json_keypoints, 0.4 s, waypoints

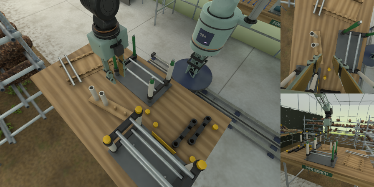R 1006 -67 242, -2 1 -100, -100 0 2, 48. Camera 1248 312 777, -39 -36 -85, -69 72 1
{"arm": {"points": [1008.1, -67.6, 361.7, 1040.0, -66.9, 241.1, 971.8, -66.9, 242.4]}}

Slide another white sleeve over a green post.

{"arm": {"points": [1097.9, -109.8, 293.6, 1132.4, -110.1, 173.7, 1064.2, -110.1, 173.5]}}
